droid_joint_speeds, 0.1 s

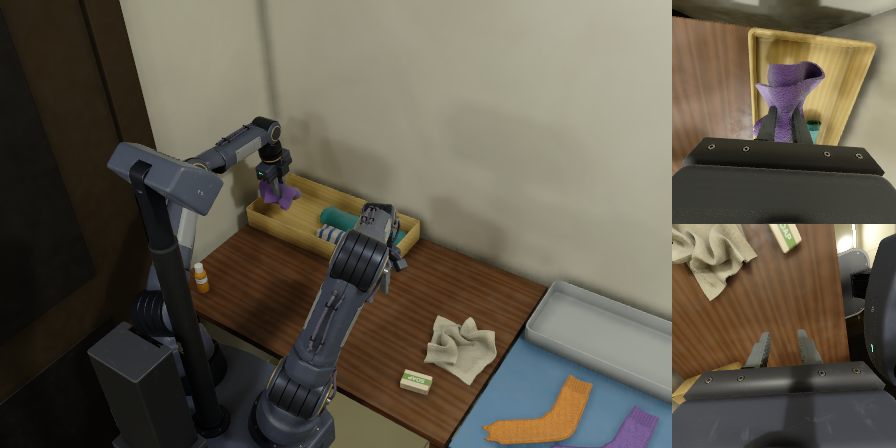R joints -13 19 2 102 -21 68 -50, 415 -166 181, -5 0 -100, -96 27 5, 39. L joints 12 52 13 42 -30 78 -92, 663 337 152, 13 0 -99, 99 0 13, 20. Torso joints 493. Base. Camera -607 -828 1376, 62 47 -63, 57 -82 -5

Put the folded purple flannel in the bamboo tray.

[0.00, 0.00, 0.00, 0.00, 0.00, 0.00, 0.00, 0.64, -0.01, 0.31, -0.02, -0.45, 0.00, 0.17, -0.12, 0.85, 0.000, 0.000, 0.000, 0.00]
